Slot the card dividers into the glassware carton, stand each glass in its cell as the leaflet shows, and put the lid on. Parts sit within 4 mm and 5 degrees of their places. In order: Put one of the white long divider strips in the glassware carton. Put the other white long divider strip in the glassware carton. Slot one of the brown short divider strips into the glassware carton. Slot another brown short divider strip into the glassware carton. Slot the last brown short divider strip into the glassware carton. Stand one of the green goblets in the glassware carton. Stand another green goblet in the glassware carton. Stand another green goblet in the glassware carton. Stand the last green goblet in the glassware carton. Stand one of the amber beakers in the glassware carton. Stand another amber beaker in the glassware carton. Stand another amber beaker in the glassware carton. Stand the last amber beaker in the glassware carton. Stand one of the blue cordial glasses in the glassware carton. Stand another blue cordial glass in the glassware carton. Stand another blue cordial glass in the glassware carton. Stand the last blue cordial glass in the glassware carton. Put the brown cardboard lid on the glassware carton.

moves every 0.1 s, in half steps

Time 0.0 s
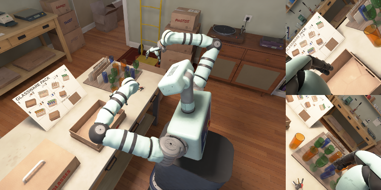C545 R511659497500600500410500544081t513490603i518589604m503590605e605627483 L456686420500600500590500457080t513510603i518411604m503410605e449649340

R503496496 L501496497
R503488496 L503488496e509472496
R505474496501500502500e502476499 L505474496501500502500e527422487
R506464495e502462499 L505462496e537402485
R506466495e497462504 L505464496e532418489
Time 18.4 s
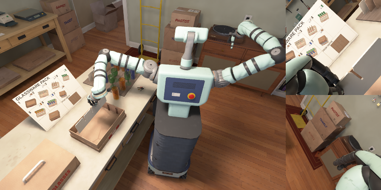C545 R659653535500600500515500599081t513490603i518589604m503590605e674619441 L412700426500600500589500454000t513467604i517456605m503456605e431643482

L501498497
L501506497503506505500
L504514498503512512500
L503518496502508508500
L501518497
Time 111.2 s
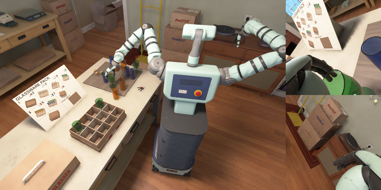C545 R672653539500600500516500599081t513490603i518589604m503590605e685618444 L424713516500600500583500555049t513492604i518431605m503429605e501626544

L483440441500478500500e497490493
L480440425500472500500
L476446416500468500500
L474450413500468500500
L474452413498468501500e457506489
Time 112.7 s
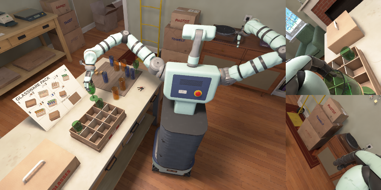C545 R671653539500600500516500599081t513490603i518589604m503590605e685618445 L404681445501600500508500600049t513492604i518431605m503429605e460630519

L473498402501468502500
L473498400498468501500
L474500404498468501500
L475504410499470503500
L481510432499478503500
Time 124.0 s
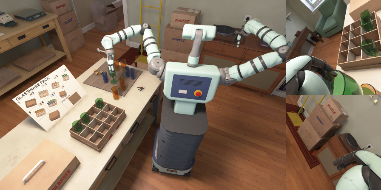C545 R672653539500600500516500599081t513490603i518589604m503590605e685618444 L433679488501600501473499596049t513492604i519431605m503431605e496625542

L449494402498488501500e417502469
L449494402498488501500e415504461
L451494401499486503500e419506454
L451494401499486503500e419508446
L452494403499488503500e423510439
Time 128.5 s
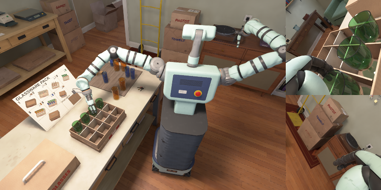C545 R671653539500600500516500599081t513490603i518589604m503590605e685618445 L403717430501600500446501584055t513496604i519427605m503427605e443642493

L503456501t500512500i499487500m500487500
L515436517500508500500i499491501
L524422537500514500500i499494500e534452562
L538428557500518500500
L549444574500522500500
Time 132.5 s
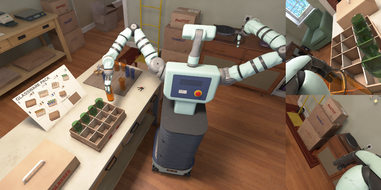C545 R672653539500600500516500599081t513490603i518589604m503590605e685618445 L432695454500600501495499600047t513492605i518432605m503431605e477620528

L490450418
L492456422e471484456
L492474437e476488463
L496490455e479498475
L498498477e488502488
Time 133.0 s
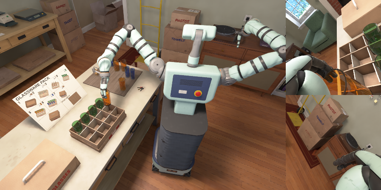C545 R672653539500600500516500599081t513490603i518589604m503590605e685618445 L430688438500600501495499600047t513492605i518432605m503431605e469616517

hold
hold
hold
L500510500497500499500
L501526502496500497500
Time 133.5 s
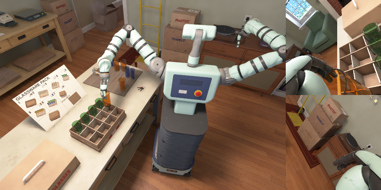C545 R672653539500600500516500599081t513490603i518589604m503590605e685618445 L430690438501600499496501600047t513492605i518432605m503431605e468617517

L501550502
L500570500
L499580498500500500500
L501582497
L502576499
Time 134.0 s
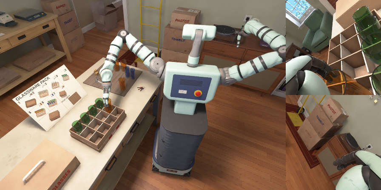C545 R671653539500600500516500599081t513490603i518589604m503590605e685618445 L430711438502600498495502600047t513492605i518432605m503431605e460625515

L502564499
L502544499
L501526497
L501512497
L501504497
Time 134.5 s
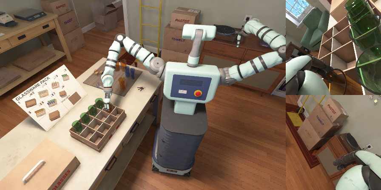C545 R671653539500600500516500599081t513490603i518589604m503590605e685618445 L430721438502600498495502600047t513492605i518432605m503431605e455631513

L502500499
hold
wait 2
L499500498t500490499i499506499m501505499
Lt500501500i500501500m500501500
Li500499500m500499500
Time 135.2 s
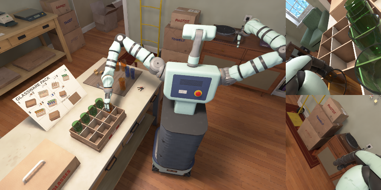C545 R672653539500600500516500599081t513490603i518589604m503590605e685618445 L430721438501600499495502600050t513494604i518432605m503431605e455631513

Lt500501500i500498500m500498500
L502498499t500501500i500497500m500497500
L501492497t500502500i500497500m500497500
L501476497t500507500i500491500m500491500
L500458500t500512500i500487500m500487500
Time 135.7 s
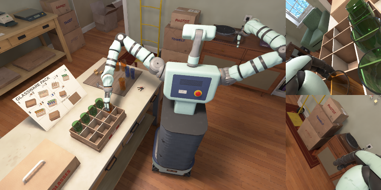C545 R671653539500600500516500599081t513490603i518589604m503590605e685618445 L430718438501600499495501600061t513498605i518424606m503424606e456630513

L502436510t500511500i500488500m501488500
L503422525500502500500i500492500
L506430555500504500500e562470552
L509444580500504500500e575478564
L511454594501504497500e581490568
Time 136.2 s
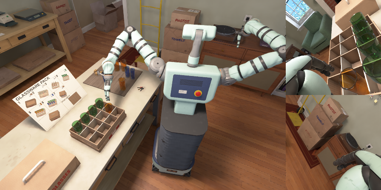C545 R672653539500600500516500599081t513490603i518589604m503590605e685618445 L432701453501600498498502600080t513507604i518415606m504414606e470623526

L510462600501506497500e584498564
L510468600502506499500e584502555
L510470601502504499500e584502547
L511472603502504499500e581506539
L509476604502506499500e574506529
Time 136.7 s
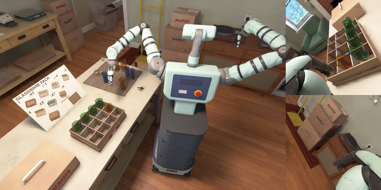C545 R672653539500600500516500599081t513490603i518589604m503590605e685618444 L435693482500600499504501600080t513507604i518415606m504414606e494623540

L509482604502506499500e568508523
L510486606502506499500e562510519
L508490607502506499500e553510515
L508494607e543510511
L510498606502504499500e533512509
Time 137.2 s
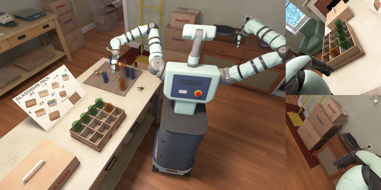C545 R672653539500600500516500599081t513490603i518589604m503590605e685618444 L437690511500600499508501600080t513507604i518415606m504414606e510626545

L510502606502506499500e526512508
L510506606502506499500e517514508
L508510607502506499500e509518509
L508514607502506499500e501522511
L508518605e494526512
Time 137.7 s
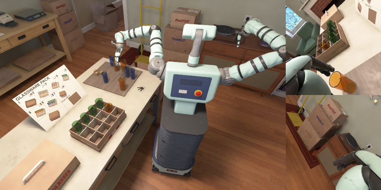C545 R672653539500600500516500599081t513490603i518589604m503590605e685618444 L440693541500600498514502599080t513507604i518415606m504414606e515631548

L509522604504504498500e487526510
L509526604504506498500e482530513
L509530602503506501500e476544516
L507534599503506501500e475560518
L508544591504506500500e475578521
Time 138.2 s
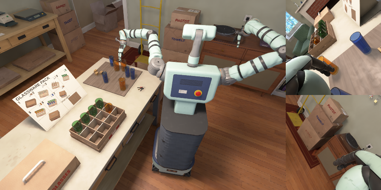C545 R672653539500600500516500599081t513490603i518589604m503590605e685618444 L443701569500600499519501598080t513507604i518415606m504414606e510642552

L508552578504504498500e469578515
L503550549e472562507
L500544520502502499500e486548504
L500526504
hold
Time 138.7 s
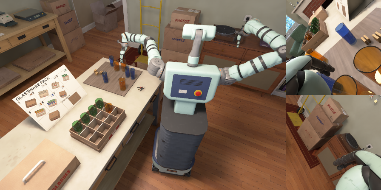C545 R672653539500600500516500599081t513490603i518589604m503590605e685618444 L444712579500600499521501598080t513507604i518415606m504414606e505657554

hold
hold
L498522496503500501500t500497500i499500500m500502500
L498544496t500491500i500506500m500508500
L499534498502500499500t500488500i500509500m500511500
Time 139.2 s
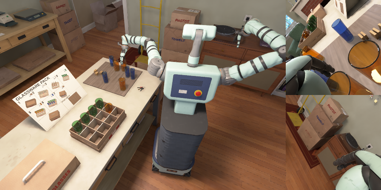C545 R672653539500600500516500599081t513490603i518589604m503590605e685618444 L444718579500600500521500598070t513502605i518419606m504419606e506660555

L501518497t499489500i500509500m500511500
Lt499489500i500508499m500512500
Lt500488500i500509500m500512500
Lt500500499i500510500m500512500
Lt500497500i500500499m500500499
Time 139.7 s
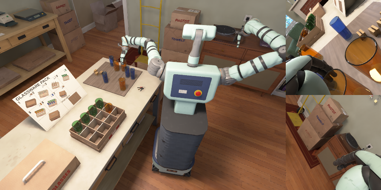C545 R672653539500600500516500599081t513490603i518589604m503590605e685618444 L444720579500600501521499598051t513495604i518430606m504432606e506662555

Lt500487499i500503500m500501499
L499496498t501477498i500505500m500501499
Lt501478497i499509500m500505499
L500494496t501480497i499513499m500509498
L500478496m500510498
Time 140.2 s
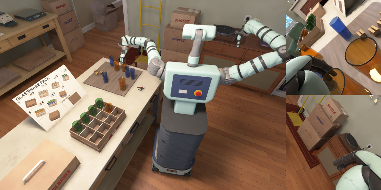C545 R672653539500600500516500599081t513490603i518589604m503590605e685618444 L444719579500600501521499598048t513490604i518428606m503429605e506662555

L498456492
L498430477500498500500
L497410461500494500500
L494402450500492500500e515436490
L491406438500492500500
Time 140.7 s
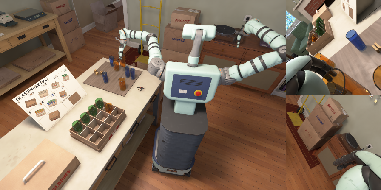C545 R672653539500600500516500599081t513490603i518589604m503590605e685618444 L443698570500600502517498599048t513490605i518428606m503430605e509650554

L489418426500490500500
L489434417498490501500
L488456404498490501500e514480496
L484478392497490499500e510492498
L483490389497490499500e503504501
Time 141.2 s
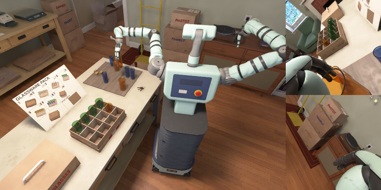C545 R672653539500600500516500599081t513490603i518589604m503590605e685618444 L439686545500600502508498600048t513490605i518428606m503430605e514641552

L484494388498490501500e495508503
L484494388498490501500e487506502
L484492388498490501500e476504500
L484492388498490501500e470510501
L484494388498490501500e460510499
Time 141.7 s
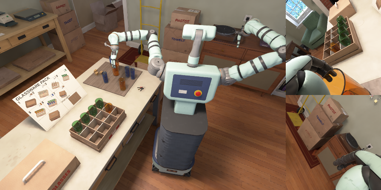C545 R672653539500600500516500599081t513490603i518589604m503590605e685618444 L435685515500600502498498600048t513490605i518428606m503430605e509642552

L483494389498490501500e454504495
L482494387497490499500e446504493
L484492386498490501500e439504489
L484494388498490501500e432502482
L485494390498492501500e429500476
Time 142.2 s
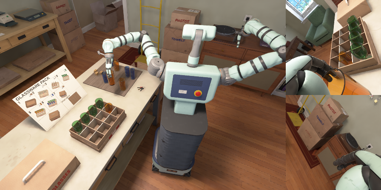C545 R672653539500600500516500599081t513490603i518589604m503590605e685618444 L431684488501600502490498599048t513490605i518428606m503430605e492642548

L484492386498492501500e426496469
L484492386498490501500e425496463
L484492388498490501500e422496453
L484496388498490501500t500481497m501509499e423496446
L484496388496490502500e424498437
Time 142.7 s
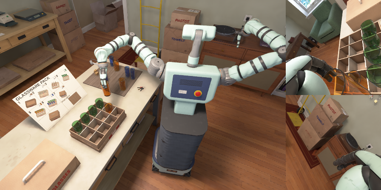C545 R671653539500600500516500599081t513490603i518589604m503590605e685618445 L426683454501600502480498598048t513490605i518428606m503430605e470640536

L484494386496490502500e427498430
L484496386499492503500e433496423
L485502390499492503500
L487510398498492501500
L489516421498492501500
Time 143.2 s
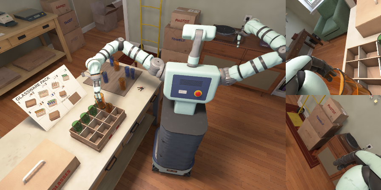C545 R671653539500600500516500599081t513490603i518589604m503590605e685618445 L422685426501600502471498596048t512490605i518428606m503429606e452639514

L493518448
L496510473
hold
L503496496498498501500
hold
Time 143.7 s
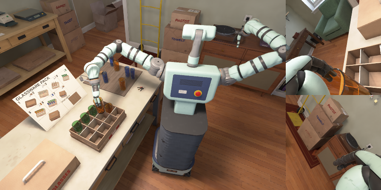C545 R672653539500600500516500599081t513490603i518589604m503590605e685618445 L421688421500600501469499595048t512490605i518428606m503429606e449640509

hold
L499512498498500501500
L498530501496500500500
L498550501495500498500
L500568500
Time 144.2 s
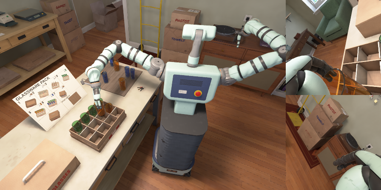C545 R671653539500600500516500599081t513490603i518589604m503590605e685618445 L421695421501600498469502595048t512490605i518429606m503429606e449641509

L501580497
L501582497
L501576497
L502564499
L502544499
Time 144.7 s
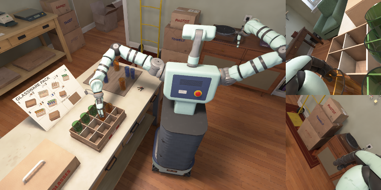C545 R671653539500600500516500599081t513490603i518589604m503590605e685618445 L421718421501600498469502595048t512490605i518429606m503429606e446644505

L502526499
L501512497
L501504497
hold
L501498497
hold
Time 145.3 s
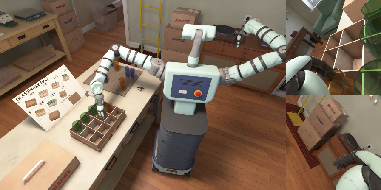C545 R671653539500600500516500599081t513490603i518589604m503590605e685618445 L421721421501600498469502595048t512490604i518429605m503429606e445645503

hold
L502500499t501485498i499510499m501507498
Lt500495500i500503500m500502500
Lt500501500i500499500m500499500
Lt500501500i500498500m500498500
L499498498t500501500i500498500m500498500
L499494498t500502500i500498500m500498500
L501478497t500507500i500494500m500495500
L502458499t500512500i500489500m500490500
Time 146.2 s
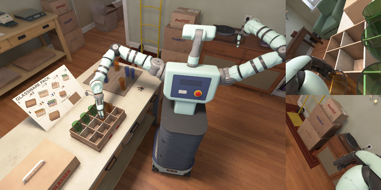C545 R671653539500600500516500599081t513490603i518589604m503590605e685618445 L421718421501600498469502595059t512496605i518423606m503425606e446645504

L506434513500502500500t500513500m500488500
L511418528500504500500i499493499
L519420553500506500500i499498500e540478565
L524432575502506499500
L528442586502506499500
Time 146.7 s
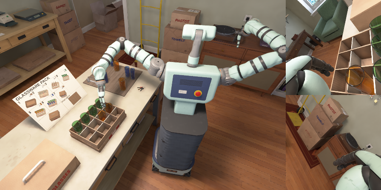C545 R672653539500600500516500599081t513490603i518589604m503590605e685618445 L425699436500600498474502597080t512507604i517414605m503414606e455640519

L529452590502508499500
L530460592502508499500
L529466595502508499500e581492568
L531476598501508497500e587494563
L532486600503506496500e592498558
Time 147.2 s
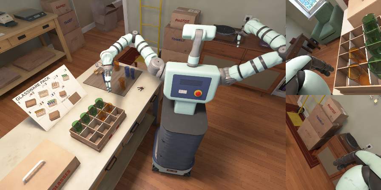C545 R672653539500600500516500599081t513490603i518589604m503590605e685618445 L433690463499600498482502598080t512507604i517414605m503414606e477638540

L532498600504506498500e592504549
L532508600502508499500e596506543
L532516600501508497500e591510532
L531524598503508496500e585514526
L528536593504508498500e580514520
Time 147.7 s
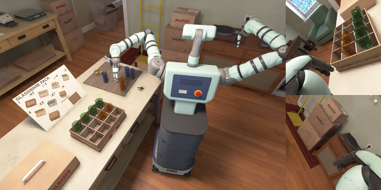C545 R672653539500600500516500599081t513490603i518589604m503590605e685618444 L442695490499600499489501599080t512507604i517414605m503414606e502641551

L527544589502506499500e570516513
L526552583502506499500e560520509
L523560571502508499500e548526508
L515556546e527520505
L508544523502502499500e511518504
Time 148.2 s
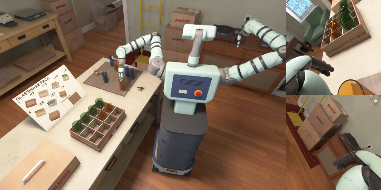C545 R672653539500600500516500599081t513490603i518589604m503590605e685618444 L448709508499600499495501600080t512507604i517414605m503414606e516647553

L502524508
hold
L498498496502500499500
hold
L499502498t500497500i500502500m500502499
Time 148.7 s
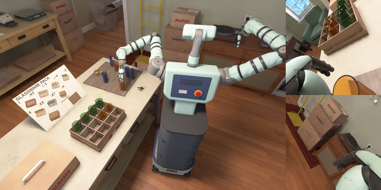C545 R672653539500600500516500599081t513490603i518589604m503590605e685618444 L448712509500600500495500600080t512507604i517414605m503414606e516648554

L498522501t500491500i500508500m500507499
L496540500502502499500t500488500i500511500m500511500
L496534500t500489500i500511500m500513500
L497518499t500489500i500511500m500512501
L499506498t500488500i500511500m500512500
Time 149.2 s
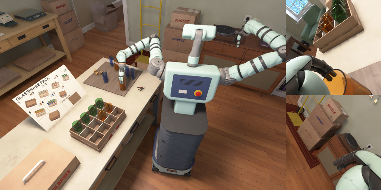C545 R672653539500600500516500599081t513490603i518589604m503590605e685618444 L447720510500600501496499600052t512493605i517429606m503429605e514653554

Lt501500500i500511500m500512500
Lt501493500i500502500m500500499
Lt501484499i500505500m500501499
Lt501475497i500507499m500500499
Lt501478497i500510499m500504499
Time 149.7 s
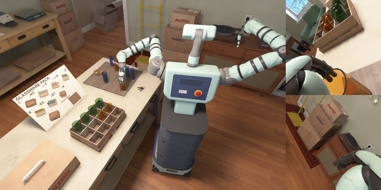C545 R672653539500600500516500599081t513490603i518589604m503590605e685618444 L448720510500600501496499600049t513491605i518429606m503430605e514653554

L498496496i500513498m501507499
L498480490i499514498
L494462483
L487448459
L477440433e463472493
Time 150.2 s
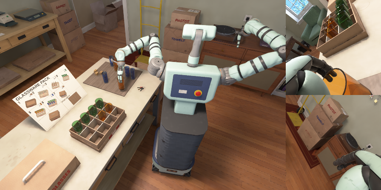C545 R672653539500600500516500599081t513490603i518589604m503590605e685618444 L445711504500600501496499600048t513491605i518429605m504430605e513650554

L470440417e447472490
L466448410e439480489
L466450405e432480483
L466450405
L466450405
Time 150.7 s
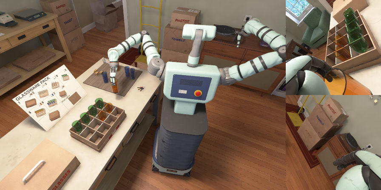C545 R672653539500600500516500599081t513490603i518589604m503590605e685618444 L436697479501600502496498600048t513491605i518429605m504430605e494642549

L466450405
L466450405e427476457
L466452405e428476450
L465462404e426480442
L464472400
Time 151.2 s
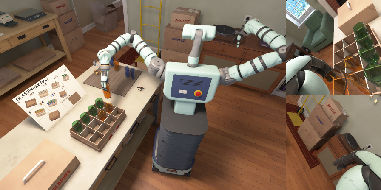C545 R672653539500600500516500599081t513490603i518589604m503590605e685618444 L427686453501600502496498600048t513491605i518429605m504430605e473636536

L462482396
L462492396
L464496395
L464496395
L463496394
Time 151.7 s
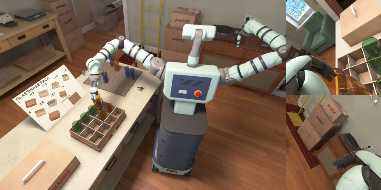C545 R671653539500600500516500599081t513490603i518589604m503590605e685618445 L417684424501600501496499600048t513491605i518429605m504430605e453636514

L463498394499500503500
L462498396
L462498396
L463498398
L465502404
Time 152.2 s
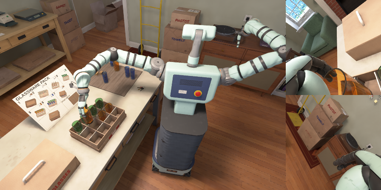C545 R671653539500600500516500599081t513490603i518589604m503590605e685618445 L407685396501600501495499600048t513491605i518429605m504430605e443642486

L473510424
L482514449
L492508475
hold
L500496500
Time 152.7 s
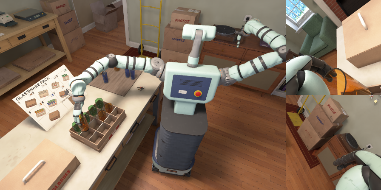C545 R671653539500600500516500599081t513490603i518589604m503590605e685618445 L403688387501600501495499600048t513491605i518429605m504430605e441646473

hold
hold
hold
L503510501499500498500
L504526503496500497500
L502550504
